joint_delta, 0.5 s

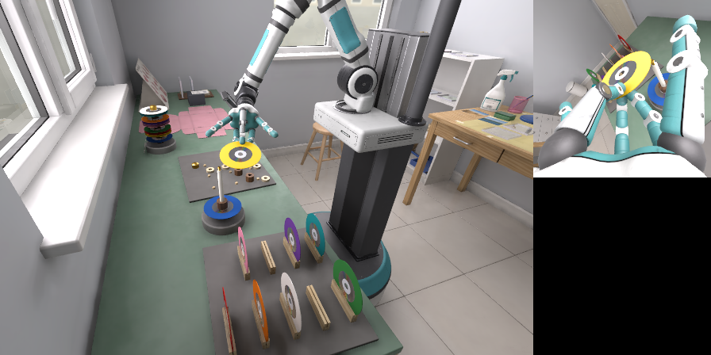R joints 12 25 127 86 68 30, 537 138 255, 30 88 -36, -11 -34 -93, 0, tips 0 -4 146, 97 -31 142, 6 7 148, -6 8 148, -97 -32 142. Torso joints 650. Base. Camera 720 864 606, -29 -79 -54, -94 33 2

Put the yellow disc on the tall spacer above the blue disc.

R494582384473517549500t499512493i500500500m491489491r508489492l497499498 B500500500
